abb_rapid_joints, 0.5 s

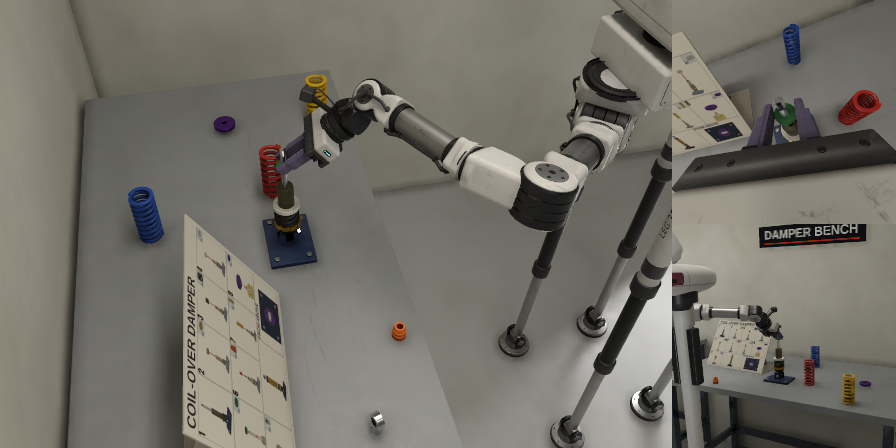R joints -44 104 87 113 123 62 -69, 848 -144 1019, 76 -18 -62, -23 -97 0, 29. Torso joints 601. Base. Camera 1057 861 1937, -20 -65 -73, -95 30 0
MoveAbsJ [-44.3,103.6,87.3,112.8,123.2,61.6,-68.8], vmax, fine, tool0;
g_MoveTo 28.8;
Set_torso [600.6];
Set_base [0.0,0.0,0.0];

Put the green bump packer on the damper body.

MoveAbsJ [-43.6,99.9,91.8,113.7,129.4,60.5,-71.6], vmax, fine, tool0;
g_MoveTo 17.9;
